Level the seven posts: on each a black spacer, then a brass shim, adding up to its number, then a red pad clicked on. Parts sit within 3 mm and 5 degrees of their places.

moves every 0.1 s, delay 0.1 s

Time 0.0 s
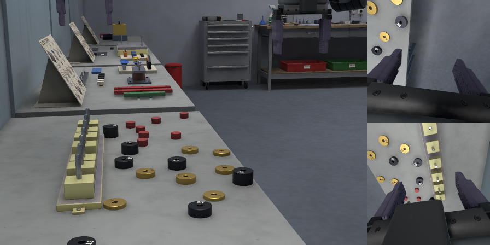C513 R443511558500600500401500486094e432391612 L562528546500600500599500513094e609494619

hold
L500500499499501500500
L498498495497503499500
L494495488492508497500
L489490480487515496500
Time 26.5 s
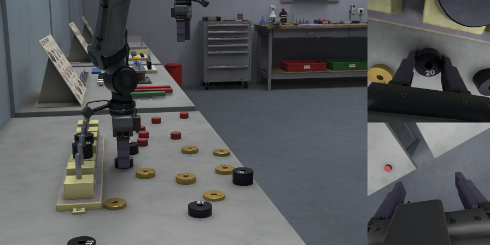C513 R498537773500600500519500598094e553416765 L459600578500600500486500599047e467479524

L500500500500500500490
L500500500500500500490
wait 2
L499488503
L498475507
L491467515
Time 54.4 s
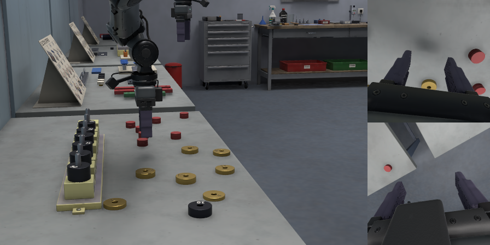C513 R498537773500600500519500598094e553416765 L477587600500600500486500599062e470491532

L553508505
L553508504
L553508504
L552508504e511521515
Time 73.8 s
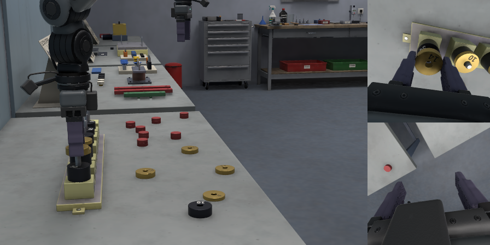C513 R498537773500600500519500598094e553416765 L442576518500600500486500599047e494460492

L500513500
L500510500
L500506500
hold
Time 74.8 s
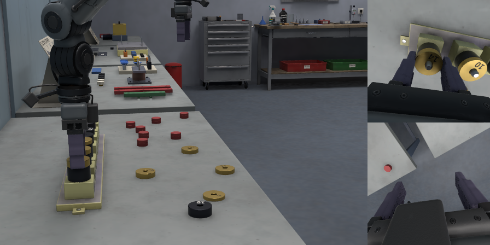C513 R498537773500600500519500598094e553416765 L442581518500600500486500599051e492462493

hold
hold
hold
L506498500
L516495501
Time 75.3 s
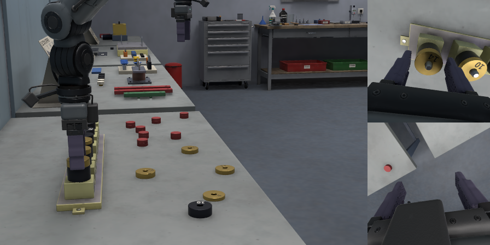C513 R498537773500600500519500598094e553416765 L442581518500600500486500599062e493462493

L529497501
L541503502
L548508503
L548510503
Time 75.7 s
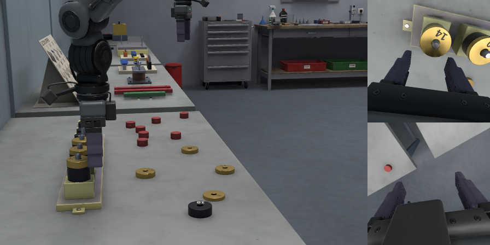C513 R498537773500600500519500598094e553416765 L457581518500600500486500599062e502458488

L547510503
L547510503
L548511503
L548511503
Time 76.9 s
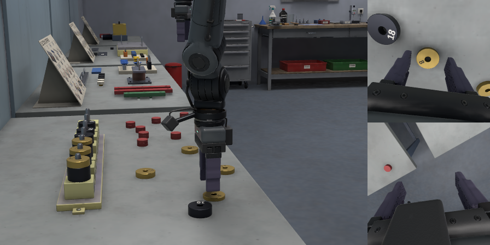C513 R498537773500600500519500598094e553416765 L513596521500600500486500599062e513458484

hold
hold
hold
L499509501
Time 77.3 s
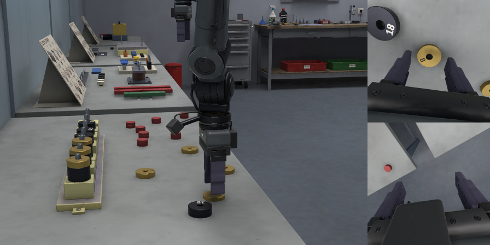C513 R498537773500600500519500598094e553416765 L513596521500600500486500599062e513459484

L499516501500500500460e488515506
L500513501500500500460
L499505500500500500460
hold
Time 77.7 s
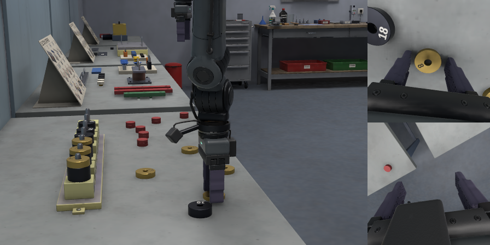C513 R498537773500600500519500598094e553416765 L513601521500600500486500599061e510463486

hold
L500500500500500500460
L500500500500500500490
L500500500500500500490
L500500500500500500490
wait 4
L492491506
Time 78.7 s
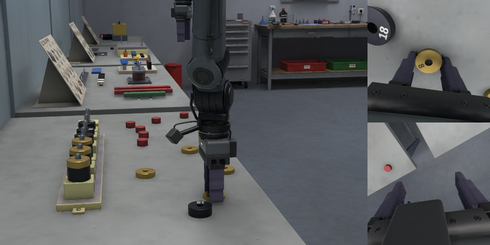C513 R498537773500600500519500598094e553416765 L513601521500600500486500599047e510463486

L483482512
L471478519
L464478524
L460480528
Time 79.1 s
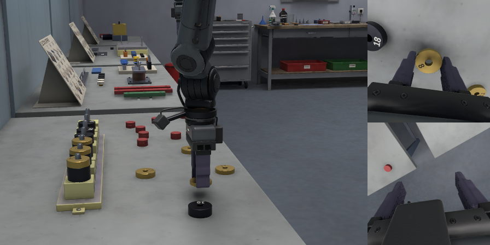C513 R498537773500600500519500598094e553416765 L502592529500600500486500599047e510460485

L460482528
L459483528
L459484529
L459485529e470508515
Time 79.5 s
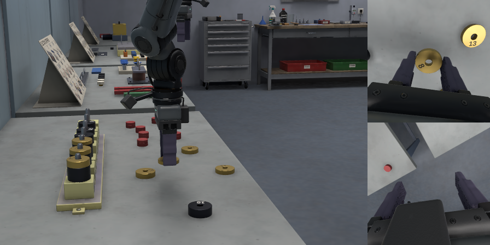C513 R498537773500600500519500598094e553416765 L484585542500600500486500599047e501463489

L459485528
L458485528
L459486528
L459487529
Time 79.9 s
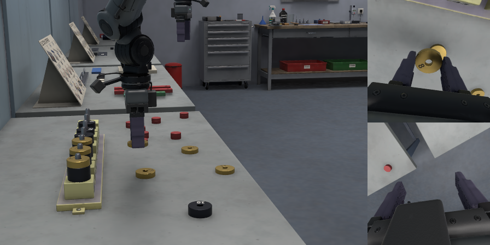C513 R498537773500600500519500598094e552416765 L466578555500600500486500599047e488466497

L458487529
L458487529e468502528
L459488529e469500529
L460490528
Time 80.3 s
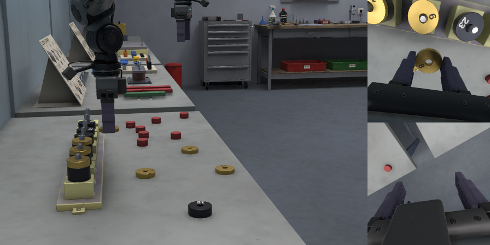C513 R498537773500600500519500598094e553416765 L448573568500600500486500599047e474467509

L464493525
L472498519
L481502513
L491503506500500501500
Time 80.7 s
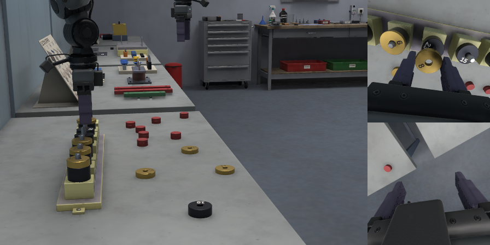C513 R498537773500600500519500598094e553416765 L435572577501600500486500599047e466469520

L497501502
hold
hold
L500504500
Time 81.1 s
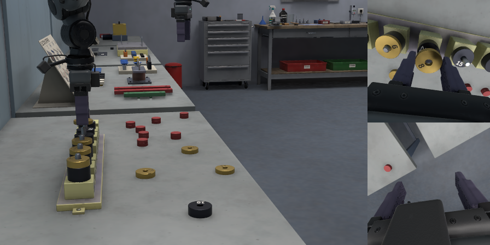C513 R498537773500600500519500598094e553416765 L434572577500600500486500599047e466469520

L500508499
L500510499
L500509500
L500511500
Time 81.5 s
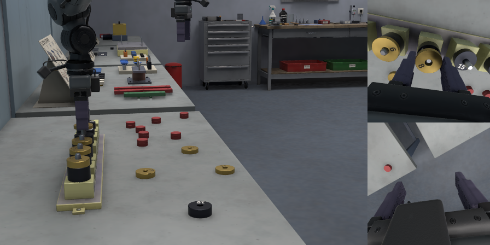C513 R498537773500600500519500598094e553416765 L434576577500600500486500599047e466471521

L500512500
L500508500
hold
L500500500
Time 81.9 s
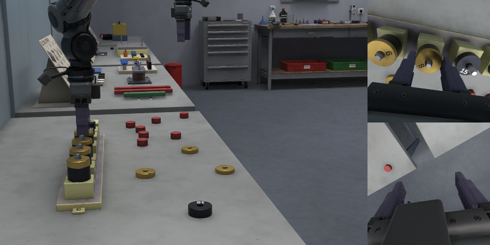C513 R498537773500600500519500598094e553416765 L434579577500600500486500599047e466473522

hold
L500500500500500500515
hold
hold
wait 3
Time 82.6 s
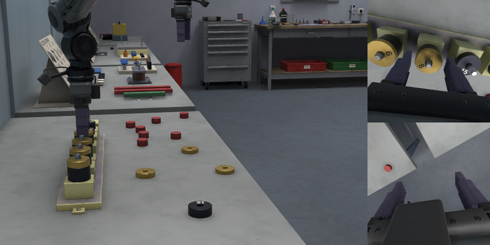C513 R498537773500600500519500598094e553416765 L434579577500600500486500599062e466473522

L501498500
L506489503
L513480507
L527486514
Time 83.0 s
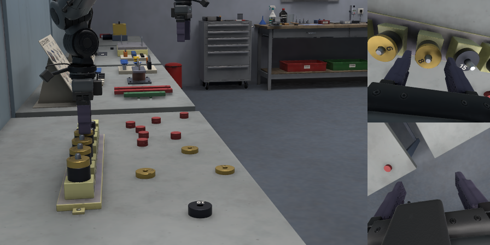C513 R498537773500600500519500598094e553416765 L437575579500600500486500599062e466471520

L541498520
L549508524e499509507
L547513524
L545516523
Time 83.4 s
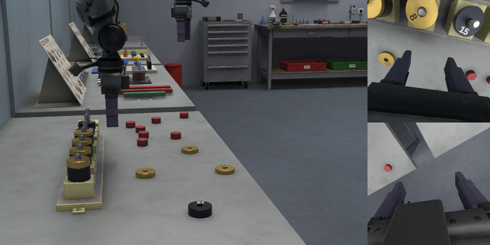C513 R498537773500600500519500598094e553416765 L456577588500600500486500599062e466475523

L546517523
L547518523
L546517523
L546517523
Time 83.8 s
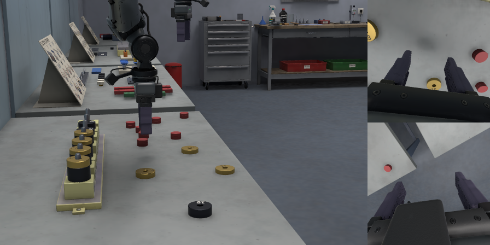C513 R498537773500600500519500598094e553416765 L477584598500600500486500599062e467485531

L546517523
L544516522e503524529
L539515519
L529514515
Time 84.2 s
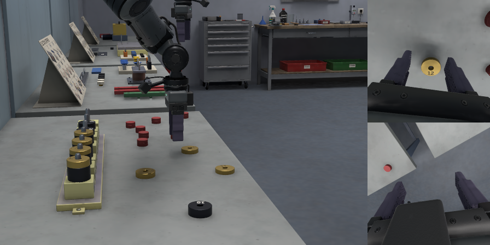C513 R498537773500600500519500598094e553416765 L496592607500600500486500599062e468496543

L519513509
L509508504
hold
hold
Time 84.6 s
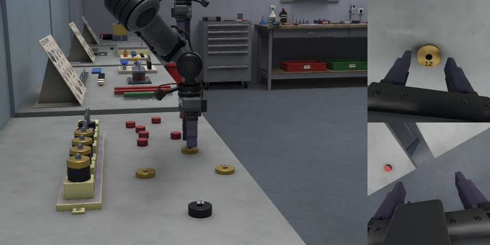C513 R498537773500600500519500598094e553416765 L501595610500600500486500599062e470500546

hold
L499510500
L499519501500500500460
L501515500500500500460
L501506500500500500460
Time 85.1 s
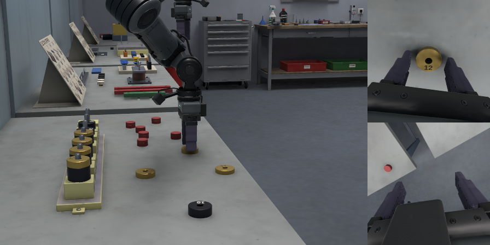C513 R498537773500600500519500598094e553416765 L501600610500600500486500599062e472501547

hold
L499500500500500500460
L499500500500500500490
L499500500500500500490
L499500500500500500490
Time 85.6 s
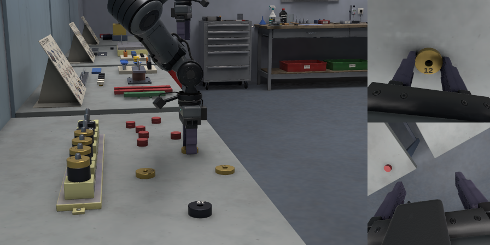C513 R498537773500600500519500598094e553416765 L501601610500600500486500599047e472502547

hold
L500500500
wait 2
L492489501
L482478502
L469472503
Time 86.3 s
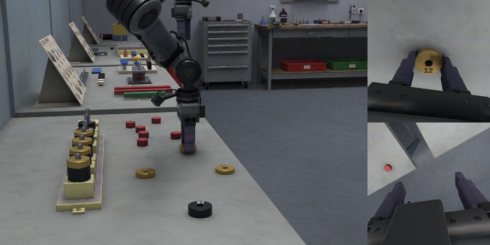C513 R498537773500600500519500598094e553416765 L498596610500600500486500599047e470499546

L460471503
L455472504
L453474504e485475499
L452477504e486476500
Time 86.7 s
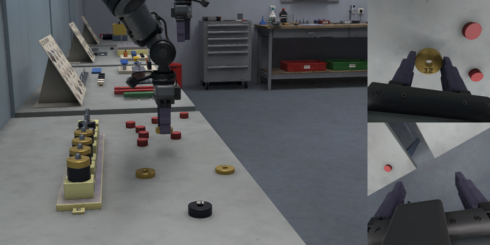C513 R498537773500600500519500598094e553416765 L479584612500600500486500599047e463489545

L451479504e488479501
L451481504e489481502
L450481505
L449483505
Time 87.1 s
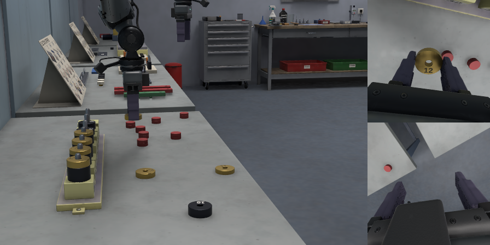C513 R498537773500600500519500598094e553416765 L457576614500600500486500599047e458480546

L449486504
L451489504
L455492504
L465498503
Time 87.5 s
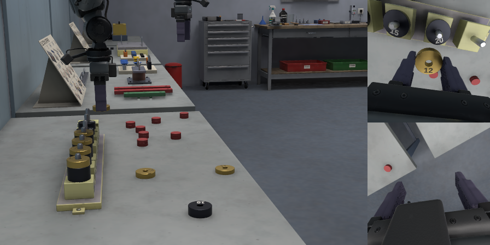C513 R498537773500600500519500598094e553416765 L435571616500600500486500599047e455475552

L477503502
L489504501
hold
hold
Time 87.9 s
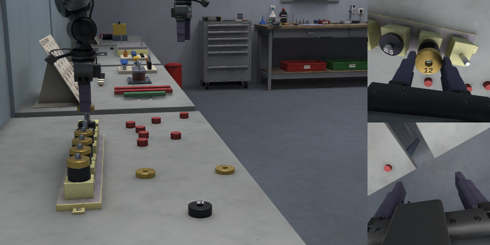C513 R498537773500600500519500598094e553416765 L429572617500600500486500599047e455475555

hold
L500504500
L500508500
L501510500
L500509501
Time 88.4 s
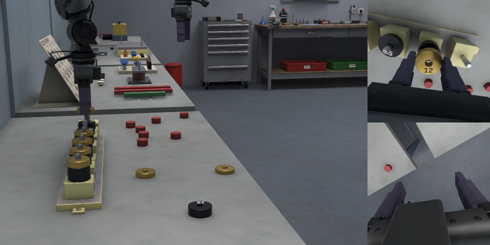C513 R498537773500600500519500598094e553416765 L429574617500600500486500599047e455477555

L500510500
L500511500
L500509500
L500506500
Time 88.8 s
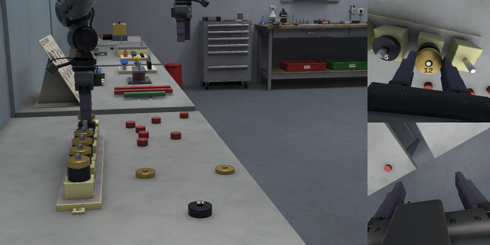C513 R498537773500600500519500598094e553416765 L429579617500600500486500599047e456479557

hold
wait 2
L500500500500500500515
hold
hold
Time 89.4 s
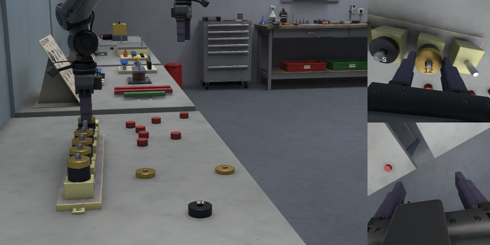C513 R498537773500600500519500598094e553416765 L429580617500600500486500599047e456479557

hold
hold
hold
L502494501
L507483503
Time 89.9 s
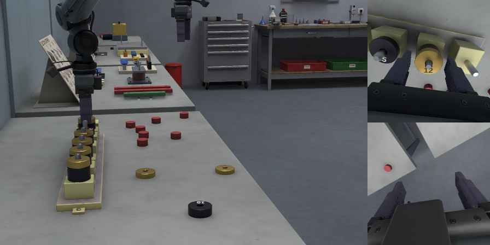C513 R498537773500600500519500598094e553416765 L429580617500600500486500599062e456479556

L517481509
L532490516
L542501522500500499484
L544509523e503510513
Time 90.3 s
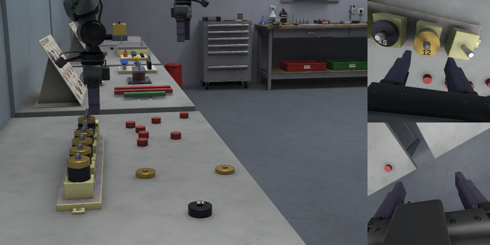C513 R498537773500600500519500598094e553416765 L440574622500600500486500599062e456479557

L543513522500500500500
L543515522
L543516522
L543515522
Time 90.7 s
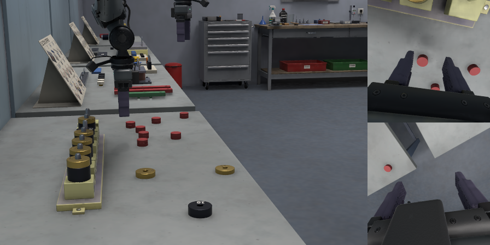C513 R498537773500600500519500598094e553416765 L459580632500600500486500599046e459486565

L543515521
L543515522
L541515521
L539515520
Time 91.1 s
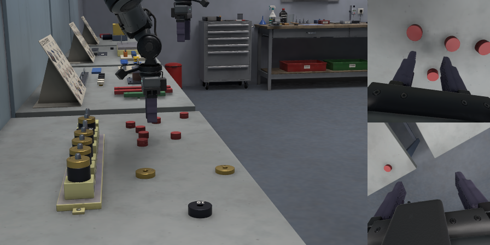C513 R498537773500600500519500598094e552416765 L478587641500600500486500599046e464494575

L532514517
L523513512
L512509506
L505504502
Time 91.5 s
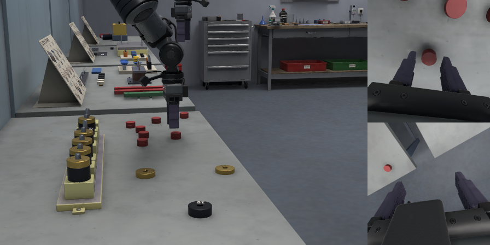C513 R498537773500600500519500598094e553416765 L491593648500600500486500599046e469499582

hold
hold
L499512500
L499523500500500500460
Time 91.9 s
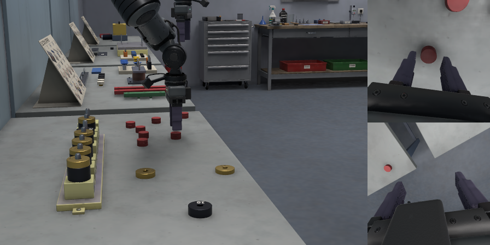C513 R498537773500600500519500598094e553416765 L491594648500600500486500599046e470500582

L501518500500500500460
L500507500500500500460
L499502500500500500460
L500501500501500500469
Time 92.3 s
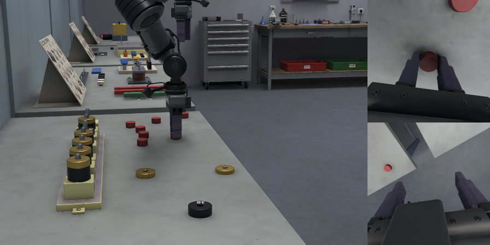C513 R498537773500600500519500598094e553416765 L491600648500600500486500599031e471501583

hold
L500501500500500500500
hold
hold
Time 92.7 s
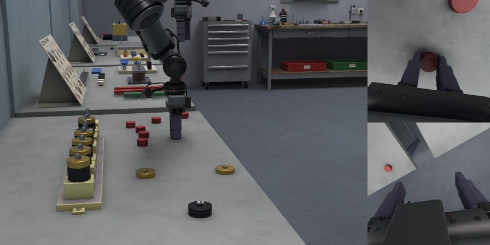C513 R498537773500600500519500598094e553416765 L491600648500600500486500599031e471501583

L495492492
L490483482
L482479470
L478480463e483482463
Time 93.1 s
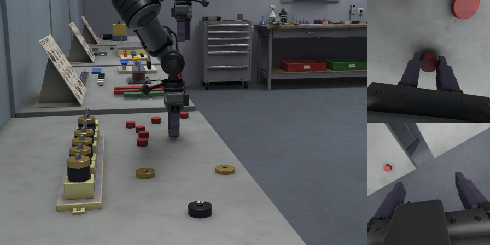C513 R498537773500600500519500598094e553416765 L488595643500600500486500599031e467498574

L476482459
L476484458
L476485458
L476485459
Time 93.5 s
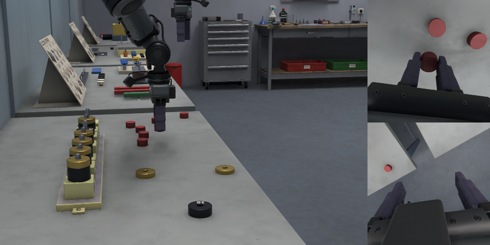C513 R498537773500600500519500598094e553416765 L477588625500600500486500599031e462490555

L475486459
L475487458
L476487458
L476487458
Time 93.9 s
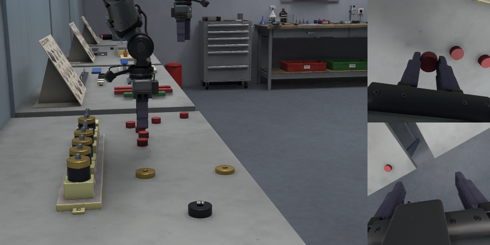C513 R498537773500600500519500598094e553416765 L466581606500600500486500599031e462482536

L475488458e508479464
L475488458e509478466
L475488457
L475489457
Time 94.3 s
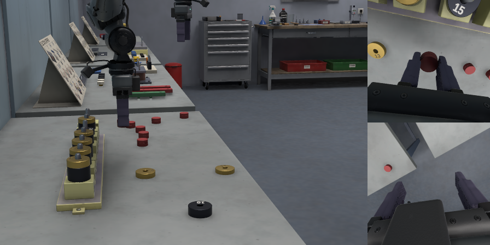C513 R498537773500600500519500598094e553416765 L455576588500600500486500599031e467472521

L475490457
L475490458
L476492459
L478495462
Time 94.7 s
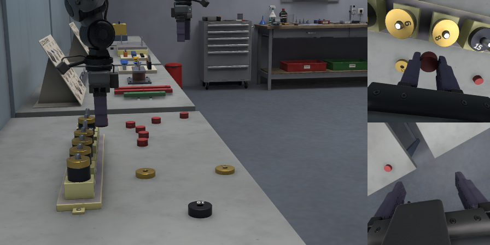C513 R498537773500600500519500598094e553416765 L444571569500600500486500599031e473466510

L483499471
L489503481
L495503491
hold
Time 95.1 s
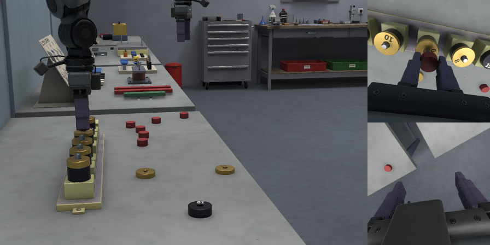C513 R498537773500600500519500598094e553416765 L437571557500600500486500599031e476465507

hold
hold
L500504500
L500509500
